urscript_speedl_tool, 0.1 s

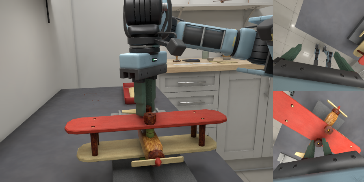R 16 144 457, 0 100 0, -59 0 -81, 25. L 219 86 177, 0 100 0, -37 0 93, 110. Base. Camera 288, -1 22 97, 100 3 0

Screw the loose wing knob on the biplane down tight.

speedl(in_tool([0.000, 0.001, 0.000, 0.07, 0.03, 2.19]), a=5) # right
rq_move(255) # right
speedl(in_tool([0.000, 0.000, 0.000, 0.00, 0.00, 0.00]), a=5) # left
rq_move(0) # left
set_base([0.000, 0.000, 0.00])
